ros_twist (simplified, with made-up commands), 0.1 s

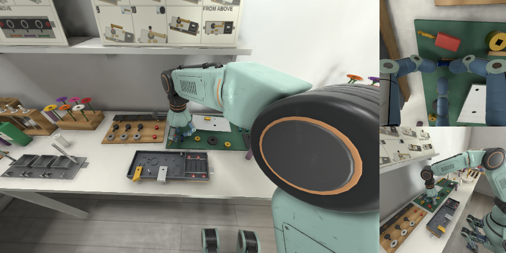R 468 272 40, -3 0 -100, 89 -46 -2, 23, tips 0 -20 132, 17 10 132, -17 10 132. Base. Head 3 45. Camera 103 214 468, 70 3 -71, 5 -100 0

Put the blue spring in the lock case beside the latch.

twist: {linear: {x: 0.030, y: -0.008, z: -0.013}, angular: {x: 0.00, y: 0.05, z: -0.02}}
gripper: {position: 0.023}
thumb: {thumb_x: 0.000, thumb_y: 0.000, thumb_z: 0.000}
index: {index_x: 0.000, index_y: 0.000, index_z: 0.000}
middle: {middle_x: 0.000, middle_y: 0.000, middle_z: 0.000}
cmd_vel: {linear: {x: 0.000, y: 0.000}, angular: {z: 0.00}}
head: {pan: 0.00, tilt: 0.00}
